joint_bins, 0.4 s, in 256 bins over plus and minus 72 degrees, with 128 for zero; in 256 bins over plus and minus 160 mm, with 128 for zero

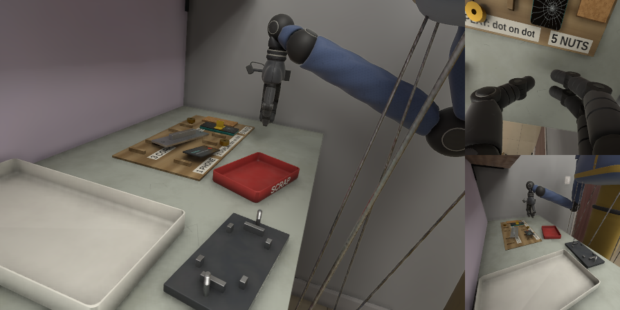R joints -11 7 0 125 16 -116 55, 489 -302 78, 0 0 -100, 36 -93 0, 24, tips 0 -24 176, 15 23 178, -15 23 178. Torso joints 931. Base. Camera 121 545 318, 45 -80 -39, -84 -53 11

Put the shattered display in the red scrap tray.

144 117 134 114 103 128 154 42 128 128 128 128 128 128 128 128 128 128 128 128 128
